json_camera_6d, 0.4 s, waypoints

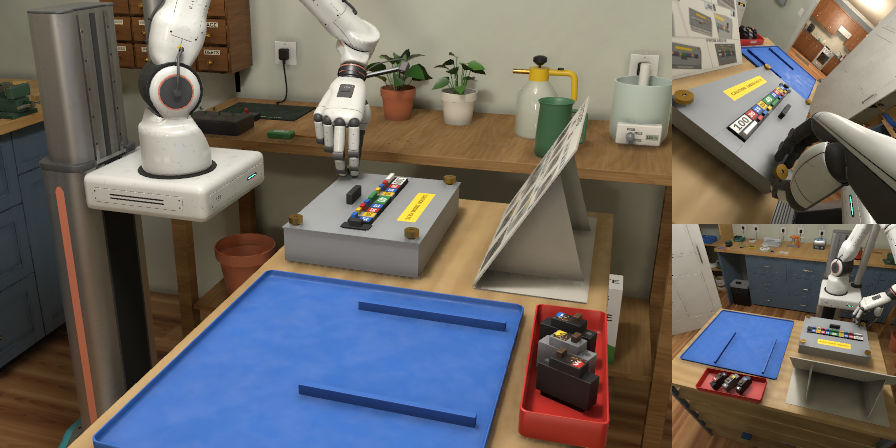R 36 -130 1733, 1 93 37, -27 35 -90, 29, tips 21 41 177, 34 91 178, 8 91 177, -14 58 86, -31 57 79. Base. Camera 599, -2 -93 -36
{"arm": {"position": [0.036, -0.130, 1.733], "rotation": [0.963, 0.093, -0.253, -0.269, 0.354, -0.896], "gripper": 0.029, "thumb": [0.021, 0.041, 0.177], "index": [0.034, 0.091, 0.178], "middle": [0.008, 0.091, 0.177], "ring": [-0.014, 0.058, 0.086], "little": [-0.031, 0.057, 0.079]}, "base": [0.000, 0.000, 0.000]}

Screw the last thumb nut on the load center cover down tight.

{"arm": {"position": [0.035, -0.131, 1.733], "rotation": [0.916, -0.154, 0.370, 0.400, 0.322, -0.858], "gripper": 0.020, "thumb": [0.022, 0.046, 0.177], "index": [0.034, 0.086, 0.178], "middle": [0.009, 0.087, 0.178], "ring": [-0.014, 0.057, 0.094], "little": [-0.030, 0.055, 0.084]}, "base": [0.000, 0.000, 0.000]}
